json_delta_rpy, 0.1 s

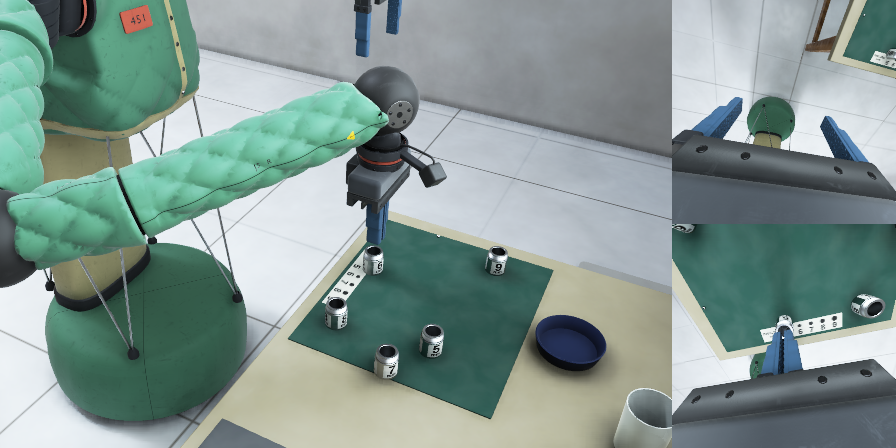R 780 -283 69, 0 0 -100, 0 -100 0, 3. L 642 3 244, 0 0 -100, 0 -100 0, 110. Camera 1094 -1046 663, -36 73 -58, 89 46 2

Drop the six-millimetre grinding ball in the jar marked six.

{"right": {"position": {"x": -0.4, "y": -0.1, "z": -4.4}, "grip": 0.00}}
